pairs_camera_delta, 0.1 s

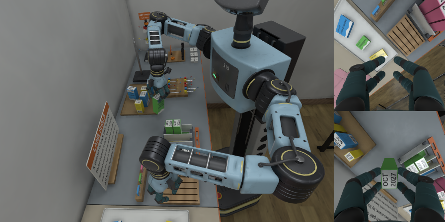R -43 -73 977, 0 70 71, 76 46 -46, 30, tips 19 -23 130, 19 23 131, -19 23 131, -19 -24 131. L -1 263 650, 12 71 70, 74 -53 41, 17, tips 19 16 131, 19 -16 131, -19 -17 131, -19 16 131. Base. Camera 1656, -12 -71 -70

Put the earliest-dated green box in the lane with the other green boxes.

R: position x=+61 y=+20 z=-37 rotation rx=-0.1 ry=-12.8 rz=-11.4 grip=-15 thumb thumb_x=+0 thumb_y=+8 thumb_z=-2 index index_x=+0 index_y=-13 index_z=-4 middle middle_x=+0 middle_y=-11 middle_z=-3 ring ring_x=+0 ring_y=+11 ring_z=-3 | L: position x=+0 y=+0 z=+0 grip=+1 thumb thumb_x=+0 thumb_y=+0 thumb_z=+0 index index_x=+0 index_y=+0 index_z=+0 middle middle_x=+0 middle_y=+1 middle_z=+0 ring ring_x=+0 ring_y=-1 ring_z=+0 | base forward=+0 left=+0 turn_left=+0.0
